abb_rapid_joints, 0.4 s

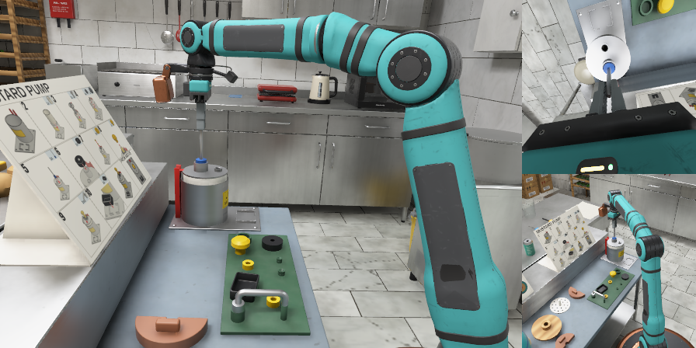R joints 60 14 76 0 90 -41, 429 -645 281, 0 0 -100, 33 94 0, 9. Camera 666 336 469, -38 -87 -31, -92 38 5
MoveAbsJ [60.3,14.4,75.8,-0.1,89.8,-40.8], vmax, fine, tool0;
g_MoveTo 8.9;

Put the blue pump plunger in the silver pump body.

MoveAbsJ [60.3,14.2,80.5,-0.1,85.2,-40.8], vmax, fine, tool0;
g_MoveTo 0.0;
